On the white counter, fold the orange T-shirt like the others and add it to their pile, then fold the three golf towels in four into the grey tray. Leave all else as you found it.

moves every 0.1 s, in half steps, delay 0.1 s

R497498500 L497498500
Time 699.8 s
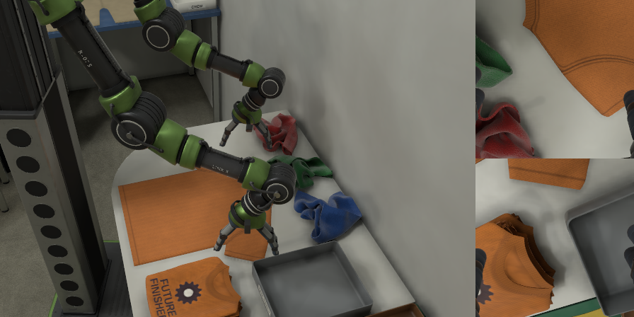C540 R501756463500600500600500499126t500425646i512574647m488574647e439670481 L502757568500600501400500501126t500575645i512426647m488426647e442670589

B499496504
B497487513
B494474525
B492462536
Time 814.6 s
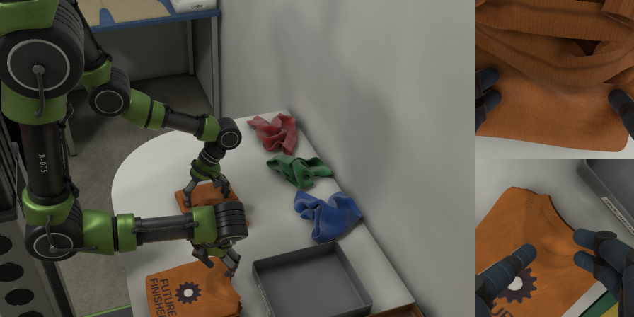C540 R484756447517597515591490461034t500474646i512525647m488525647e408682413 L471779529500600500409500459101t500560645i512442647m488442647e413681525

L494500485500538500500t500499500
L492500484500540500500
L492500484500540500500
L494500485500540500500
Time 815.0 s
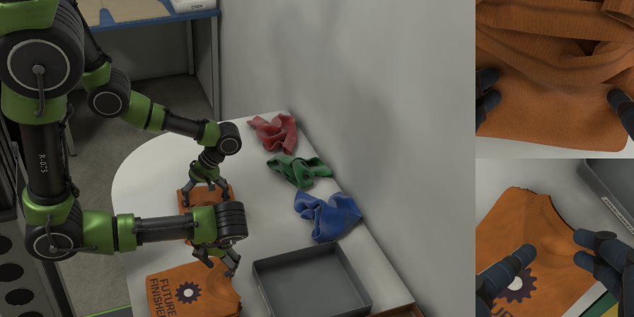C540 R484756447517597515591490461034t500474646i512525647m488525647e408682413 L471779527500600500403500476100t500559646i512442647m488442647e413681524

L494498485500540500500
L494498485500540500500
L494500485500540500500
L494500485500540500500t500501499
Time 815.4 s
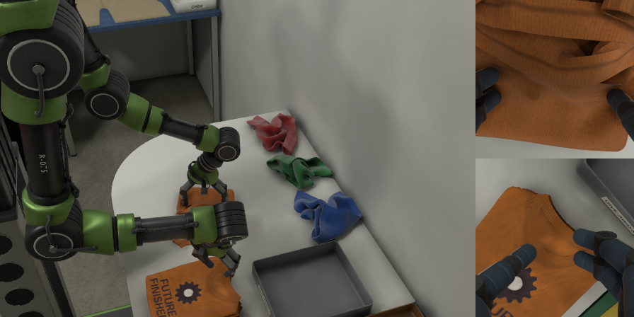C540 R484756447517597515591490461034t500474646i512525647m488525647e408682413 L470779525500600500400500502100t500558646i512442647m488442647e412681523

L494500485500540500500
L494500485500540500500
L494500485500540500500t500501500
L492500484500540500500
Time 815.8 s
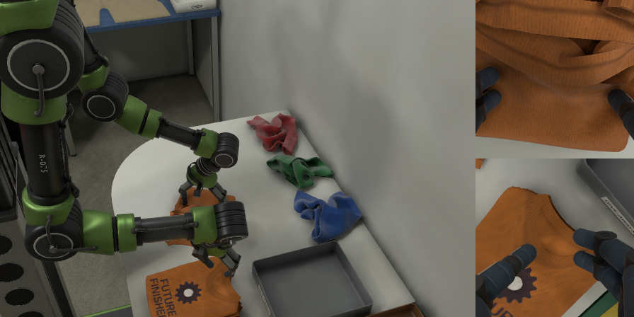C540 R484756447517597515591490461034t500474646i512525647m488525647e408682413 L469780522500600500403500525100t500559645i512442647m488442647e411681521

L492500484500540500500t500500501
L494500485501542498500
L494500485501542498500
L494500485500540500500
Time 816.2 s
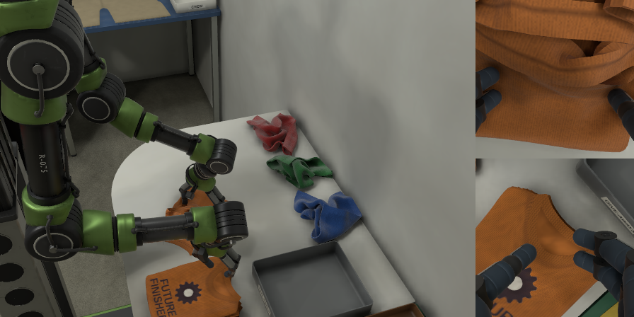C540 R484756447517597515591490461034t500474646i512525647m488525647e408682413 L468780520500600500410500544100t500559646i512442647m488442647e409682520

L494500485500540500500
L494500485500540500500
L493500487500540500500
L494500485500540500500
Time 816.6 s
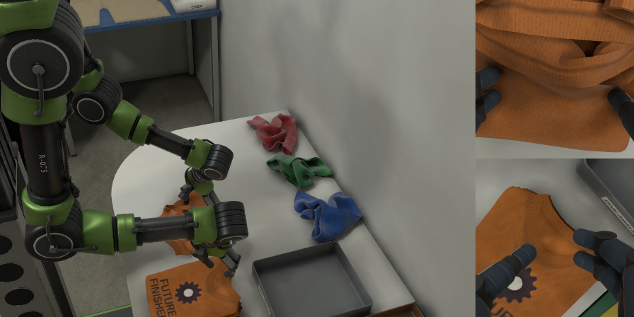C540 R484756447517597515591490461034t500474646i512525647m488525647e408682413 L468780517500600500425500566100t500559646i512442647m488442647e407682519

L494500485500540500500
L494500485500540500500m500500499
L493500487500540500500
L493500487500538500500t500499499
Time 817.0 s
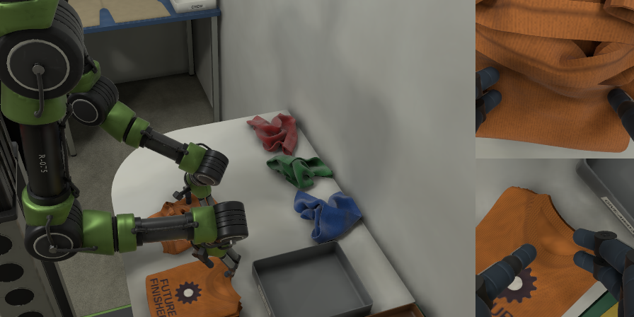C540 R484756447517597515591490461034t500474646i512525647m488525647e408682413 L467780515499600500442500581100t500559646i512442647m488442646e404683518

L495500486500536500500
L494500488500528500500
L495500494501520498500m500500501
Lt500501500
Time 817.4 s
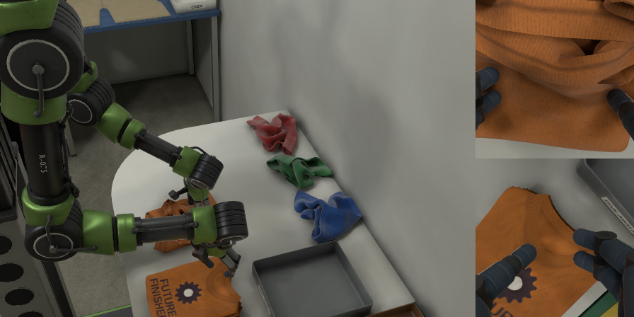C540 R484756447517597515591490461034t500474646i512525647m488525647e408682413 L466780513499600500457500590099t500558645i512442647m488442646e401683518

L498498499498506499500
hold
Lt500500501
Lt500500501
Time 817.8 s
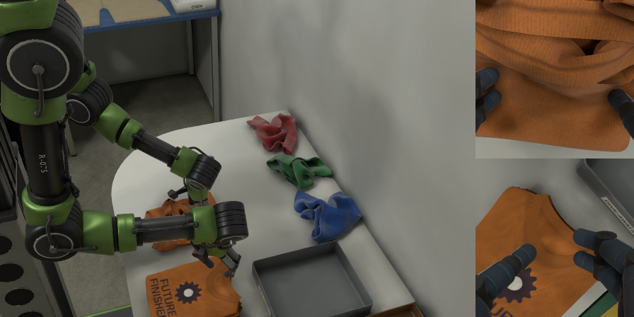C540 R484756447517597515591490461034t500474646i512525647m488525647e408682413 L466780512500600499461500592100t500559645i512442647m488442647e400683519

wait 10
Lt500500499
hold
hold
hold
hold
hold
hold
hold
Lt500500501
hold
hold
hold
hold
hold
hold
hold
Lt500501500
hold
hold
hold
hold
Lt500500499
Li500501500
hold
hold
hold
Lt500499500i500499500
hold
hold
hold
Lt500500501
hold
hold
hold
L498496499500498500500
L498492499
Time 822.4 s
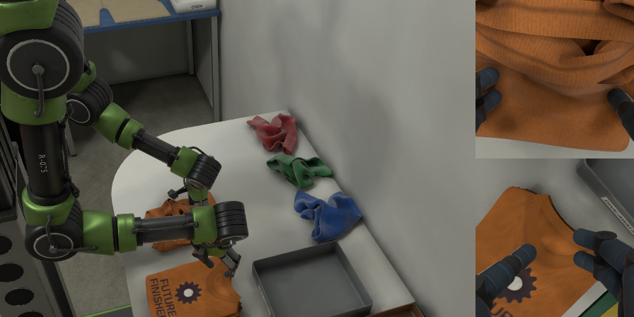C540 R484756447517597515591490461034t500474646i512525647m488525647e408682413 L466780513500600499461500592100t500559646i512442647m488442647e400683519

L497486500501496498500
L497482500500494500500
L497478500500492500500
L499478502500492500500
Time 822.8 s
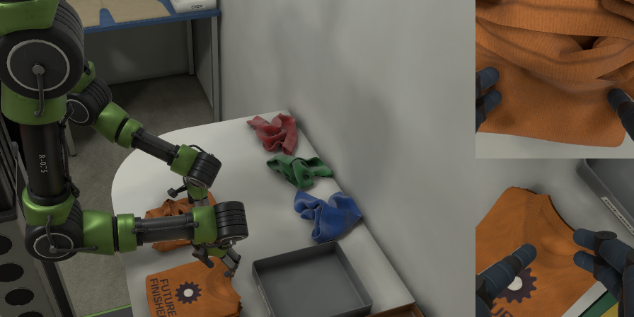C540 R484756447517597515591490461034t500474646i512525647m488525647e408682413 L466778512500600500460500591100t500559646i512442647m488442647e399683519

L497476500500492500500
L499476502500492500500
L499478502500490500500
L499480504500490500500
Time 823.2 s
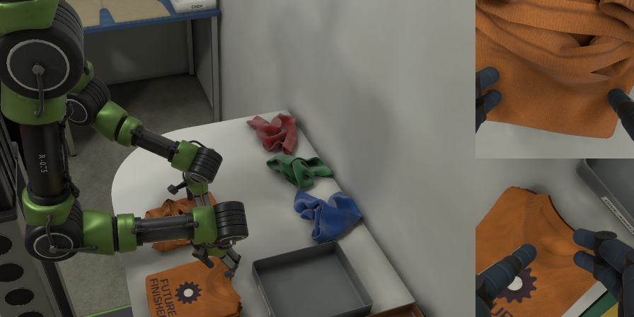C540 R484756447517597515591490461034t500474646i512525647m488525647e408682413 L466774513500600500455500589100t500559646i512442647m488442647e398683519

L498482503500490500500
L499484504500492500500
L499486504500492500500
L499490504500492500500
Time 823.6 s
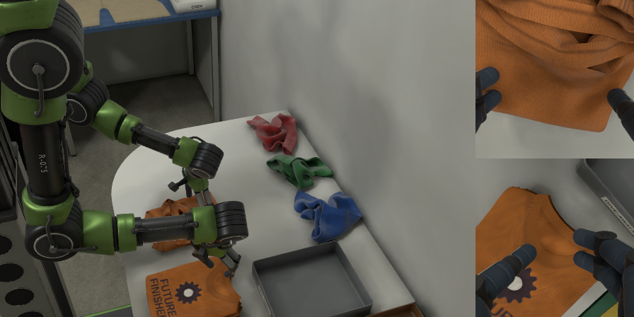C540 R484756447517597515591490461034t500474646i512525647m488525647e408682413 L466771513500600499450500587100t500559646i512442647m488442647e397683520

R498498499500498500500 L500492503500490500500
R499500502500496500500 L499496504498480499500
R499500502500494503500 L501498506498470499500
R498500506499492504500 L500498510497462498500
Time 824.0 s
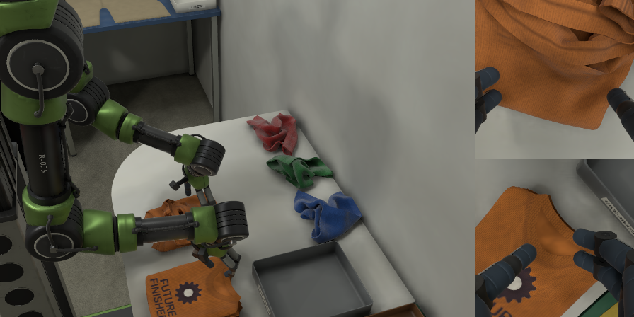C540 R484756447517597515592490462034t500474646i512525647m488525647e408682413 L466770514500600499443501582100t500559646i512442647m488442647e398683520

R500500510499492504500 L503498512497458498500
R499502514499490504500 L503498515495456496500
R498504519499490504500 L504500518495456496500
R499506522501490506500 L503500520495456496500
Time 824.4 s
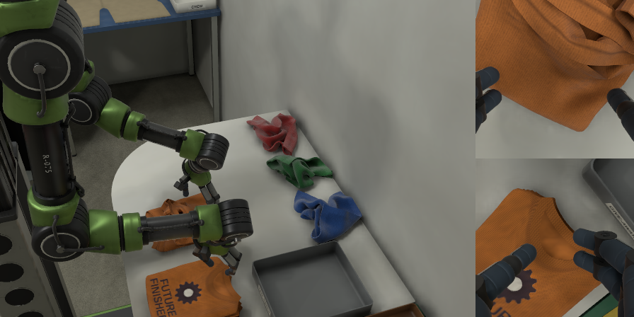C540 R484757449513598515594492467034t500474646i512525647m488525647e411683413 L467770516502600497425503566100t500559646i512442647m488442647e399683520

R499506527501490506500i500499500 L503500522497456498500
R500508530501490506500 L505500524497456498500
R502508534499490504500 L507500523495456496500
R501508538499490504500 L509500525494456498500
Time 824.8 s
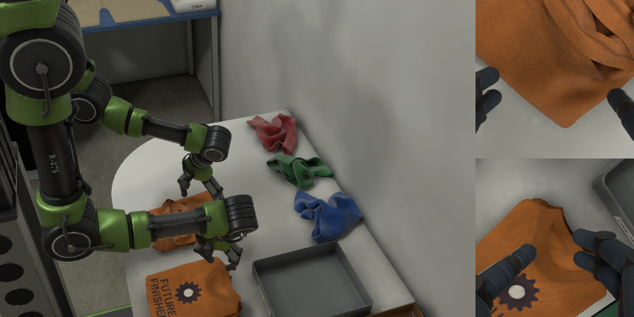C540 R484758453509598516596495472034t500474646i512525647m488525647e415683414 L468770520505600496411506545100t500559646i512442647m488442647e400683521

R501510541499490504500m500499500 L506500525494456498500
R500510546501490506500 L506500525495456496500
R499512547501490506500 L506500525495456496500
R499512550501490506500 L506500522495456496500
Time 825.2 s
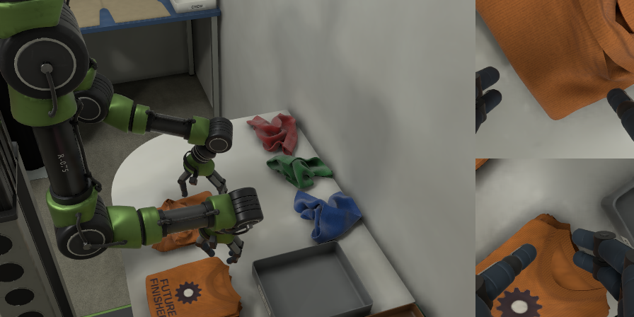C540 R484760460505599516597498478033t500474646i512524647m488524647e420684415 L470770524508600494403509521100t500559646i512442647m488442647e401683522

R500514553501492506500t500501500 L506500522495456496500t500497500i500504500m500503500
R500514556501492506500 L505500519494456501500t500496500i500505500m500504500
R500514558499490504500 L507500518495458504500t500492500i500508500m500508500
R501514561499490504500 L505500516492460507500t500496500i500505500m500504500
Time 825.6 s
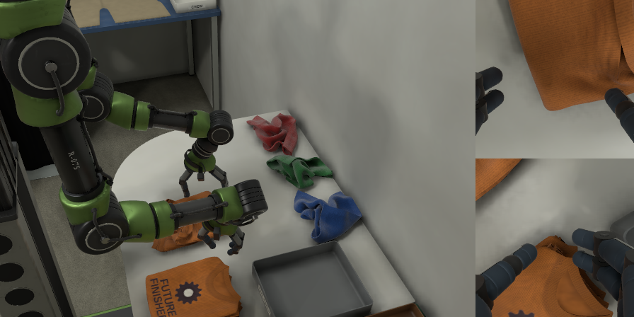C540 R485762468502599516598501482032t500475646i512524647m488524647e427684418 L471770527510599494401510499095t500557646i512445647m488444647e402683523

R501516564500490503500i500499500 L505500516491460508500t500493500i500508500m500507500
R502516567501490506500 L505500516490460510500t500498500i500501500m500500499
R500518568501490506500 L505500516490460510500t500493500i500506500m500506500
R502518570501490506500 L503500515490460510500t500498500i500503500m500503500
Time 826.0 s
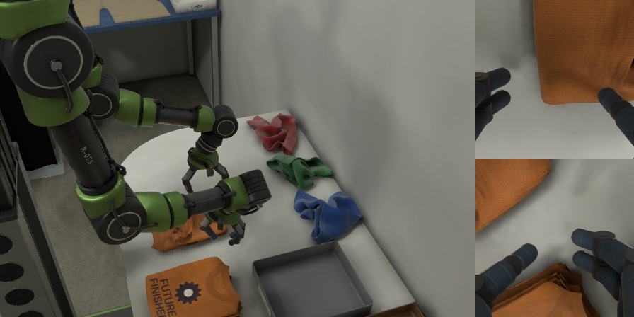C540 R485765478499599516599503488032t500475646i512524647m488524647e434683423 L472771530507599491403505476082t500550646i512452647m488451647e406682525

R501518571501490506500 L503500515490460510500t500490500i500512500m500511500
R501518571502492504500 L503500515490462510500t500489500i500512500m500512500
R500516568502492504500m500499500 L503500515490464510500t500489500i500512500m500512500
R500516563500492503500 L503500512491466508500t500488500i500512500m500512500
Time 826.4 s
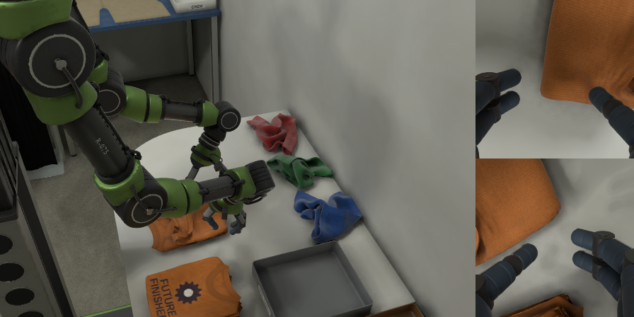C540 R486768490495599516600507493032t500475646i512523647m488524647e443680432 L473771532504599487411498454064t500541646i512461647m488460647e409681527

R501512554500492503500 L503500510492470507500t500488500i500512500m500512500
R500508540500494503500 L501500506495478504500t500495499i500503500m500503500
R499506527 L502498504496486502500t500487496i500510498m500510498
R499502514 L499498502499492502500t500496500i500503500m500503500
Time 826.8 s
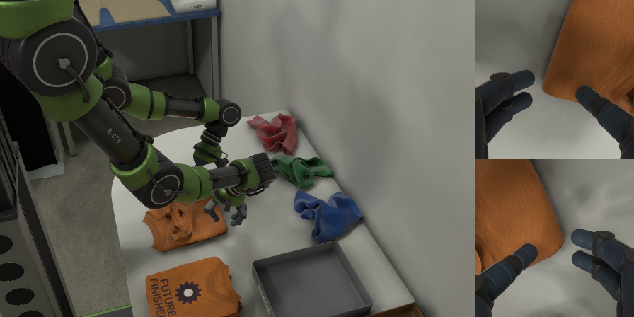C540 R486771500492598515600509498031t500475646i512523647m488523647e450676440 L474771534502599483421491439039t500528645i512473647m488472647e412681529

R498500506 Li500503500m500504500
Lt500493499i500507499m500507499
Lt500501500i500500501m500501500
Li500499500
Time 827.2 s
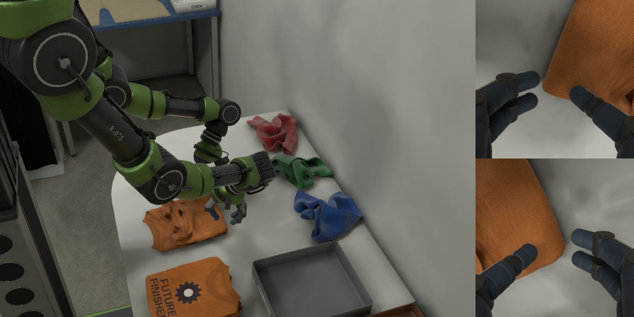C540 R486771502492598515600509498031t500475646i512523647m488523647e452675443 L474771534502598483423490437024t500520644i512480646m488479646e412681529

Lt500504501i500497501m500498501
R500504497 L500504497
R500512497 L500512497
R500520497 L501520496
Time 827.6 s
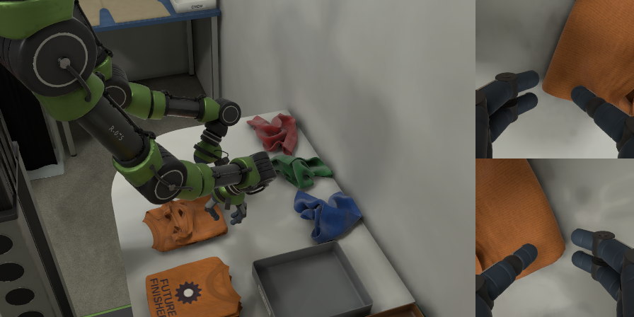C540 R486771502492598516600509498031t500475646i512523647m488523647e452675443 L474771534502598483423490437030t500524645i512477647m488477647e412681529

R498528496 L501528496
R499532494 L501532496
R499534494 L502534497
R499532494 L502532497
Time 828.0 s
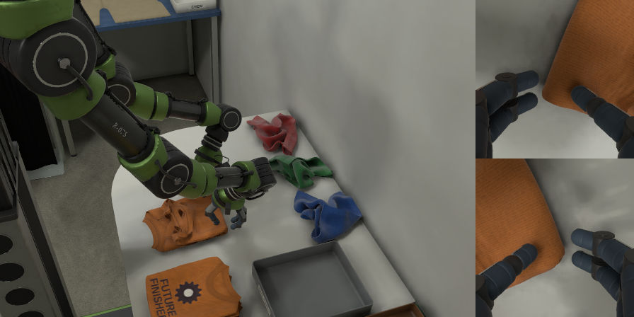C540 R486776502492598516600509498031t500475646i512523647m488523647e455673445 L474776534502598483423490437030t500524645i512477647m488477647e415680530

R499528494 L501528496
R498520496 L501520496
R498512496t500501500 L498512496
Rt500501500
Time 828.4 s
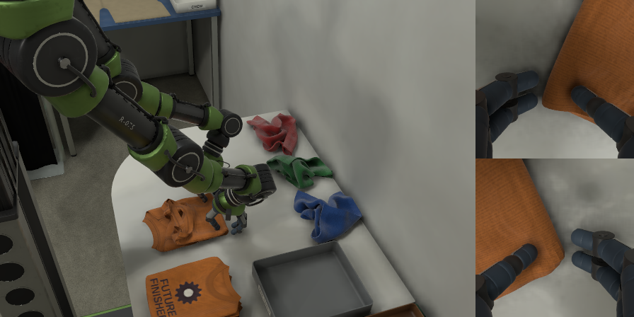C540 R487781501491598516600509498031t500475646i512523647m488523647e460669449 L475781533502598483423490437030t500524645i512477647m488477647e419678531

Rt500501499
hold
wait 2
R495500496t500501500i500498500m500499500 Lt500499501i500501500m500502500
Rt500503499i500496499m500497499 L497500498t500497499i500504499m500503499
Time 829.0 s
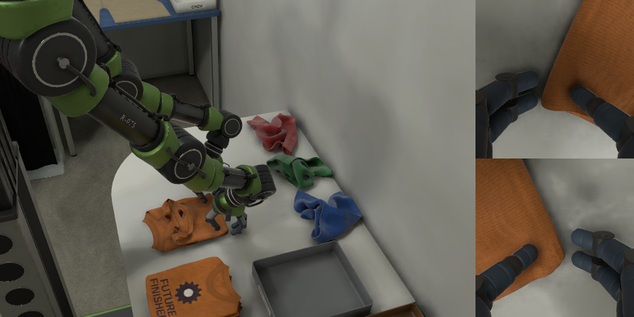C540 R486781501491598516600509498030t500476645i512523647m488523647e462668450 L474781533502598482423490437030t500524645i512477647m488477647e419678532

R492500497t500513496i500489497m500489497 L495500496t500498500i500503500m500503500
R492500497t500518494i500485495m500485495 L494500495t500493498i500506499m500505499
R491500498t500524490i500481493m500481493 L494500495t500498500i500502500m500502500
R492498497t500495503i500504502m500504502 L494500495t500492498i500507498m500506498
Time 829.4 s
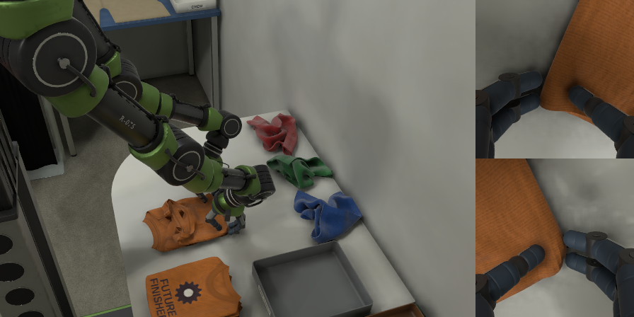C540 R486781501491598516600509498012t500485642i512514644m488514644e461669450 L474781533502598482423490437023t500521645i512481646m488480646e419679531

R494498498t500500502i500499501m500499501 Lt500482493i500515495m500515495
R494500498t500508497i500492498m500492498 L495500496t500472485i500523490m500523490
R494500498t500514493i500487495m500487495 L495500496t500476487i500520491m500520491
R494500498t500510496i500490497m500491497 Lt500484492i500514494m500514494
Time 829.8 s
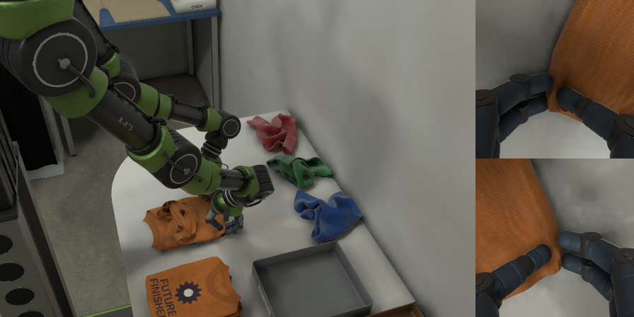C540 R485781501491598516600509498003t500490642i512510644m488511644e459670449 L473781533502598482423490437002t500509641i512491644m488490643e418679531

Rt500505499i500495499m500495499 Lt500488495i500511496m500511496
Rt500502500i500498500m500497500 Lt500491497i500509497m500509498
Rt500501501i500499500m500499500 Lt500492498i500508498m500507498
Rt500500501i500499500m500499500
R495500496 L497500498t500492497
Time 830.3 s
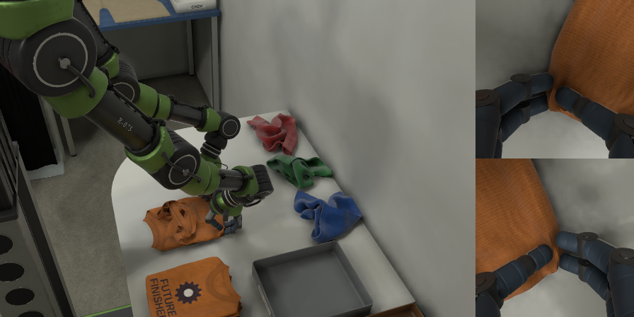C540 R485781501492598516600509498003t500490643i512510645m488510645e459670449 L473781532502598483423490437002t500509642i512490645m488490644e418679531

Rt500502500i500497499m500498500 Lt500490496i500510496m500510497
R492502497t500506498i500494498m500494498 L495500496
Ri500493498
Ri500494498
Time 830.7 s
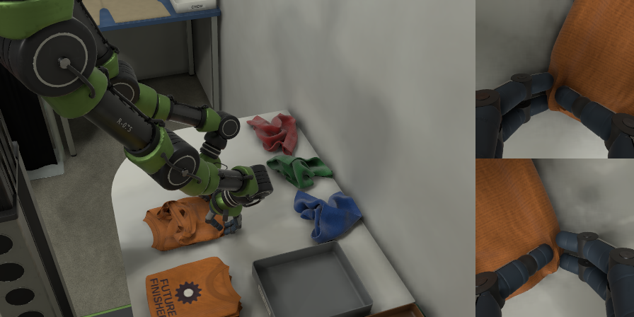C540 R485781501492598516600509498002t500490643i512510645m488510645e458671448 L473781532502598483423491437001t500509642i512490645m488490645e417679531

Rt500504499m500495499 Lt500492497i500509497m500509497
Rt500505498i500494498m500494498 Lt500490496i500510496m500510496
Rt500511495i500489496m500490496 Lt500484492i500515493m500515493
Rt500515492i500486494m500486494 L496502499t500481490i500518492m500517492
R495502496t500522487i500480490m500481490 Lt500477487i500521490m500520490
Rt500524486i500480490m500480490 Lt500477486i500521489m500521489
R495502496i500480489m500479489
Lt500477486
Rt500524485
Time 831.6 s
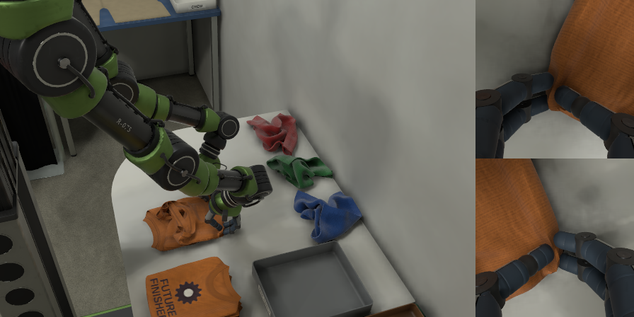C540 R484781501492598516600509498000t500491642i512507645m488509645e458671448 L472781532502598483423491437000t500508642i512491645m488490645e417679531

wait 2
R494494495500502497500t500524486 L494492498501498496500
R489482494502502494500 L490480497503498492500
R485468491504504488500 L485466496504496488500
R482456491505506486500 L484458495505496486500
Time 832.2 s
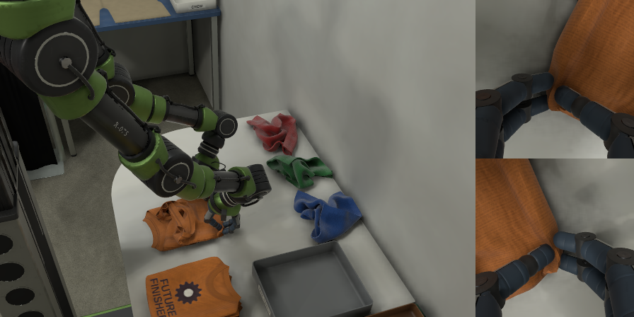C540 R484780501494598516600507497000t500492642i512507645m488508645e455673446 L472780532505598483423493436000t500508642i512491645m488490645e414680530

R480452490505506484500 L482452494505496484500
R482450491507506485500 L484452495505496484500
R486456492507506485500 L485456496504496485500
R488462493504506488500 L490464497504496488500
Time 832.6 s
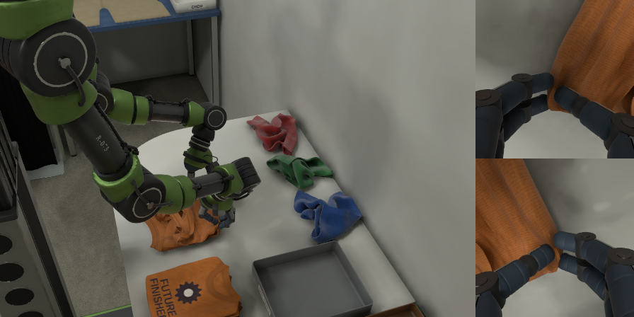C540 R481772499503598519600498494000t500492642i512507645m488508645e442680435 L469772531514598486425501434000t500508642i512491645m488490645e401683526

R491476495503504492500 L491476498
L496486499501498496500
R497494498
hold
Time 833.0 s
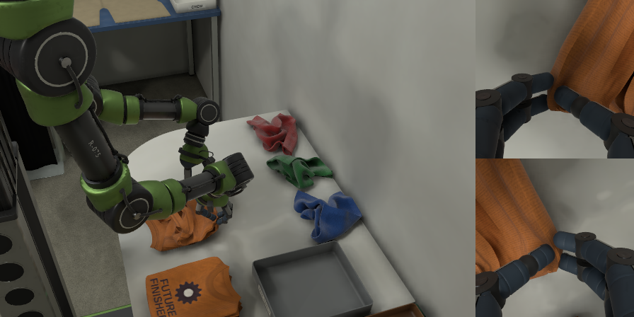C540 R480769499508598521599494492000t500492642i512507645m488508645e436682429 L468769531518598488426505433000t500508642i512491645m488490645e395684523

hold
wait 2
R497494498500502497500 L495494496501500498500
R492486497501502496500 L492486497502498494500
R485474493505504491500 L486474495503498490500
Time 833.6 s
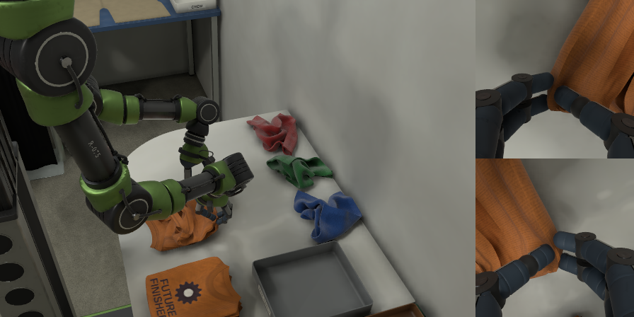C540 R480768499508598521599494492000t500492642i512507645m488508645e435682429 L468768531519597488426506433000t500508642i512491645m488490645e394684523

R479464491507504488500 L479464494504496485500
R473452489508506483500 L475450490505496484500
R469442488507508480500 L470442490506496479500
R466434489509508479500 L469434488507496478500
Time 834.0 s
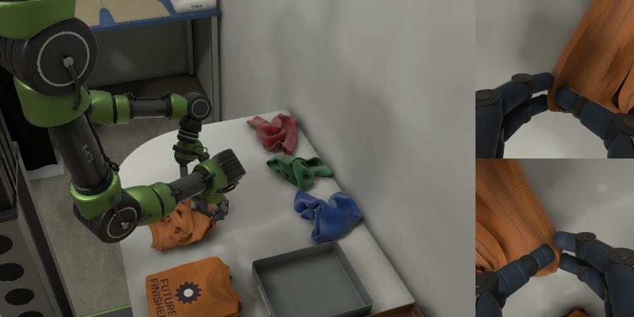C540 R477763498514596523599488489000t500492642i512507645m488508645e429683423 L466763531526596490428512432000t500508642i512491645m488490645e386684520

R466432489510508477500 L469432488508494476500
R467430487510508477500 L469430488507494475500
R469428488511508476500 L469428488505494476500
R467424487511508479500 L467424487505494476500
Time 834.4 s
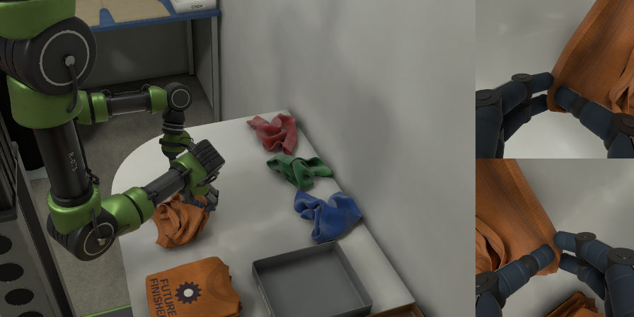C540 R472752496527592526596476484000t500492642i512507645m488508645e420684413 L461752529538592494432524431000t500508642i512491645m488490645e372682515

R467422484513508477500 L468422486504492475500
R468420483511508479500 L468420483504492475500
R471420482513508477500 L471420482504492475500
R475422483511508479500 L475422483504492475500
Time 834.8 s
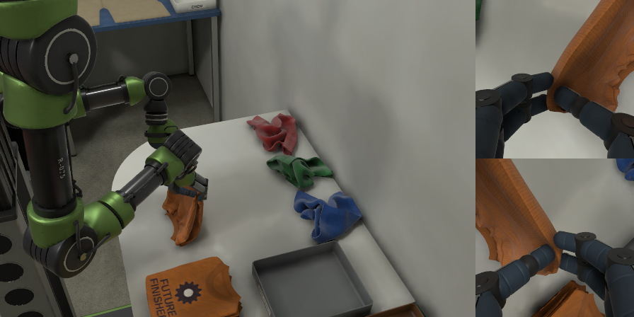C540 R467740494540586530591465478000t500492642i512507645m488508645e413682402 L457740527551586498439534429000t500507642i512491645m488490645e359678510

R482426484511508479500 L482426484504492475500
R491432483512508481500 L491432483504492478500
R499436482511506483500 L499436482503494480500
R507442478509506485500 L507442478502494484500i500522489
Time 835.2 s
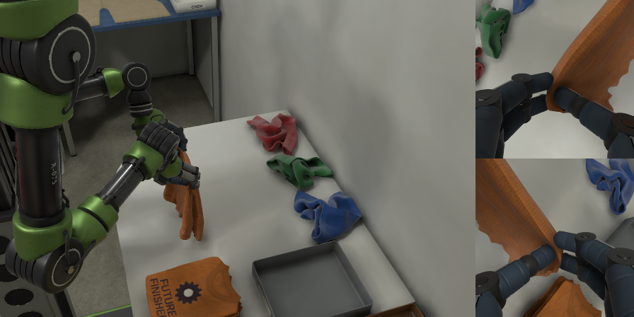C540 R464728492551580533586457472000t500492642i512507645m488508645e410680392 L454728525561579502446543427000t500507641i512491645m488490645e347672506

R514446473508504486500 L514446475502496484500
R519454472506504489500 L516454472501496486500
R521462473506504489500 L518460473500496487500
R517472478 L517472478
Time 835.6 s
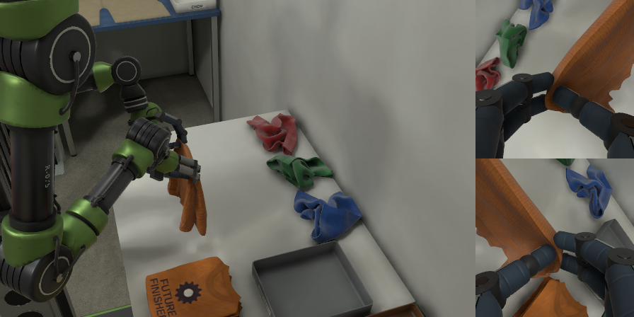C540 R465719488558573536581452467000t500493642i512507645m488509645e407677386 L455719521568573505453549426000t500507641i512491645m488490645e342670510

R512480484502502494500 L514480485500498493500
R509488492 L509490492
hold
R501498498501502498500
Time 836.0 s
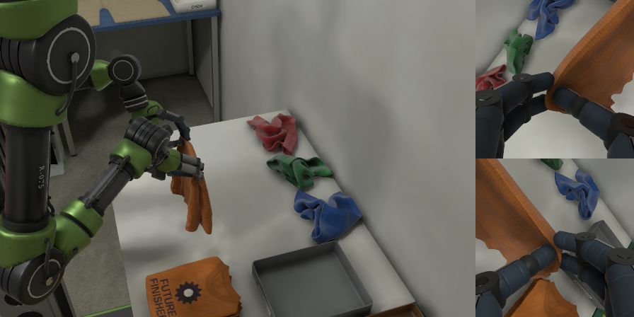C540 R468714485562570536578449465000t500493642i512507645m488509645e404676385 L458714518572569507457551425000t500507641i512491646m488490645e340669514

hold
hold
R500500500500500500500
hold
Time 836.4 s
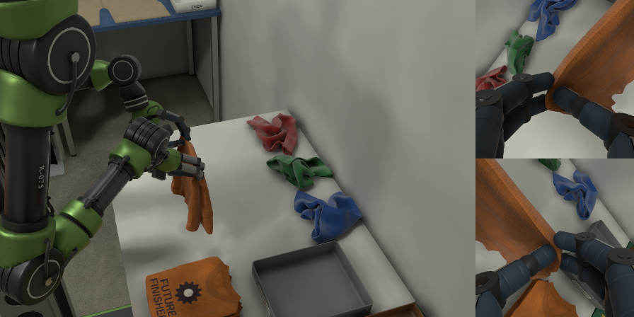C540 R469713485563569536578448464000t500493642i512507645m488509645e404676384 L458714517572569507457551426000t500507641i512491646m488490645e340669514

hold
hold
hold
hold
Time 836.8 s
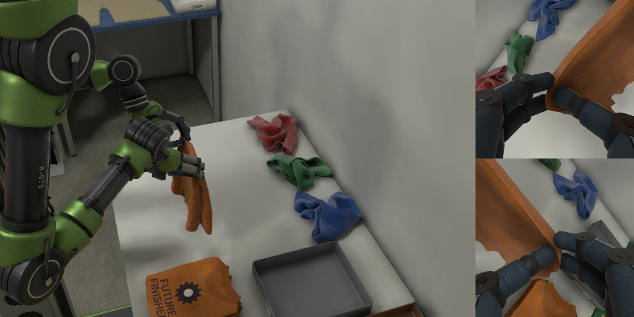C540 R469714485562569536578448464000t500493642i512507645m488509645e404676385 L458714517572569507457551426000t500507641i512491646m488490645e340669514

hold
hold
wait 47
R502498494 L502498497
R507498488 L507496490
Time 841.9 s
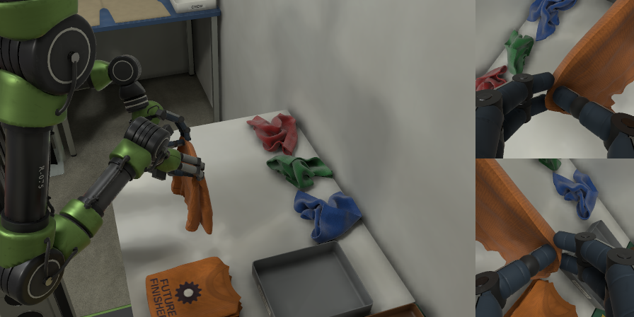C540 R469714485562569536578449464000t500493642i512507645m488509645e404676385 L458714517572569507457551426000t500507641i512491646m488490645e340669514

R516494479 L516494482
R523492470501502498500 L523492470
R530490460 L530490460500498497500
R535490454502502497500 L537490452
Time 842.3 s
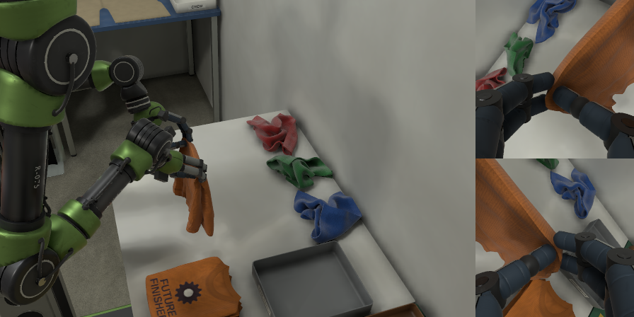C540 R471713482563569536578449464000t500493642i512507645m488509645e401676385 L460713515572569507457552426000t500507641i512491646m488490645e342670518

R540490448502502497500 L539490449498498496500
R541490443502502497500 L541490446
R542490442502502497500 L541490443498498496500
R542492442502502497500 L542492442
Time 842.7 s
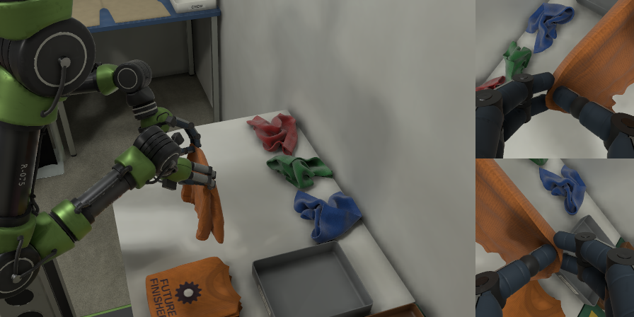C540 R477711474564568537577448463000t500493642i512507645m488509645e393674388 L466711507573568507459552425000t500507641i512491646m488490645e348674527

R541494443502502497500 L541494440498498496500
R540494442502504497500 L540494442
R540496442 L540496442500500497500
R541498440 L540498442500500497500
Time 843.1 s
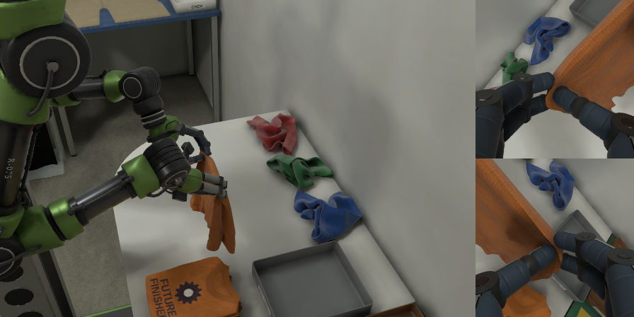C540 R484710464565566537576447461000t500493642i512507645m488509645e385673396 L473710497574566508461552424000t500507641i512491646m488490645e357677532

R541500440501502498500 L540500442500500497500
R541502440 L540500442500498497500
R540502442502502497500 L538502444
R540502442 L538502444500500497500
